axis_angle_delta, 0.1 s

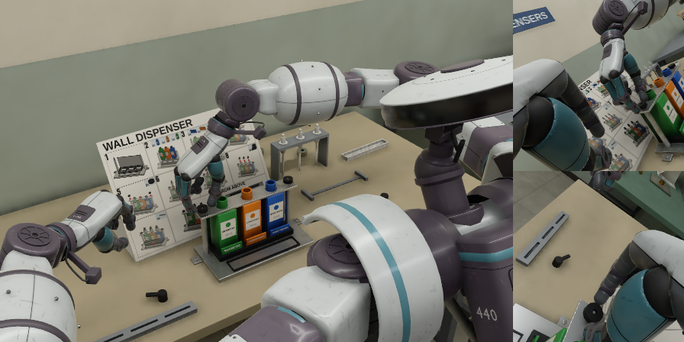R 609 254 958, 0 -1 -100, -8 100 -1, 14, tips 21 34 153, 23 83 155, 9 54 92. L 504 451 1014, 42 -41 -81, -58 57 -58, 4, tips 21 -41 153, 24 -76 155, 8 -54 93. Base. Camera -383 575 1671, 77 -36 -52, -43 -90 -2

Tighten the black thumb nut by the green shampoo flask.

right position: 0.0 0.2 0.0; rotation: 0.01 0.07 1.00 13.0; gripper: 1.4; thumb: 0.0 0.0 0.0; index: 0.0 0.0 -0.1; middle: 0.0 0.0 0.0
left position: 0.0 0.0 0.0; gripper: 0.4; thumb: 0.0 -0.1 0.0; index: 0.0 0.0 0.0; middle: 0.0 0.0 0.0
